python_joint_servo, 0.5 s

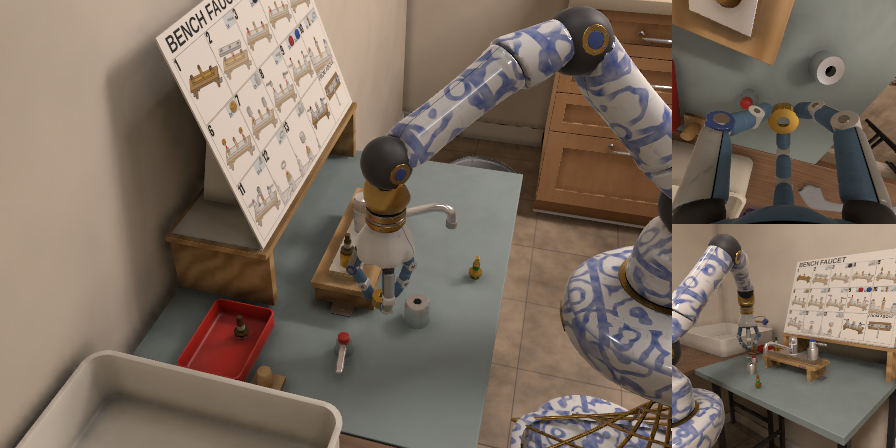R joints 11 38 42 90 -27 63 -127, 536 155 104, -1 1 -100, -96 27 1, 30, tips 0 -24 147, 20 10 146, -20 11 145. Torso joints 462. Base. Camera 463 954 871, 14 -78 -61, -99 -17 -2
arm.servo_j([0.197, 0.656, 0.741, 1.570, -0.466, 1.103, -2.211])
arm.gripper.move(0.030)
arm.move_thumb(0.000, -0.024, 0.147)
arm.move_index(0.020, 0.010, 0.146)
arm.move_middle(-0.020, 0.011, 0.145)
torso.move(0.462)
base.move(0.000, 0.000, 0.000)

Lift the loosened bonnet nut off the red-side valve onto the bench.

arm.servo_j([0.042, 0.733, 0.625, 1.690, -0.506, 0.895, -1.850])
arm.gripper.move(0.015)
arm.move_thumb(0.000, -0.007, 0.140)
arm.move_index(0.004, -0.002, 0.137)
arm.move_middle(-0.006, -0.001, 0.137)
